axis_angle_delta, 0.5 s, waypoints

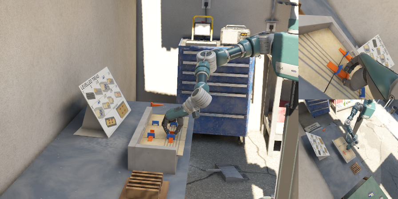R 683 -168 105, -7 -25 -97, 75 -65 12, 20, tips 14 26 124, 23 62 125, 6 61 126, -10 43 56, -22 42 51. Base. Camera 1738 1068 809, -57 -76 -32, -80 60 1

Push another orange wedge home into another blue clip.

position: 0.0 -0.1 0.3; gripper: 3.7; thumb: 0.1 -0.6 0.0; index: 0.0 1.2 0.0; middle: 0.0 1.2 -0.1; ring: 0.0 -0.2 0.9; little: 0.0 -0.1 0.7
base: 0.0 0.0 0.0
